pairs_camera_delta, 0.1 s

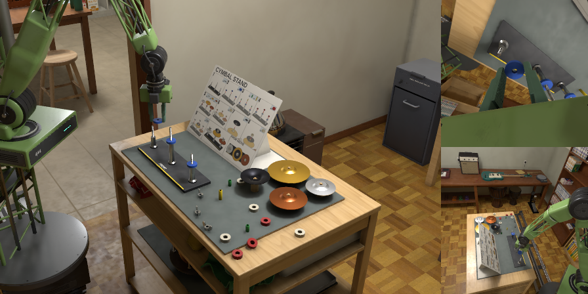R -235 -98 1950, 0 87 50, 99 5 -9, 35. Base. Camera 1805, 0 -87 -50

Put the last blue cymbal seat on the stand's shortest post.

position x=-22 y=+3 z=+25 rotation rx=+0.2 ry=-0.1 rz=+0.2 grip=-10 | base forward=+0 left=+0 turn_left=+0.0
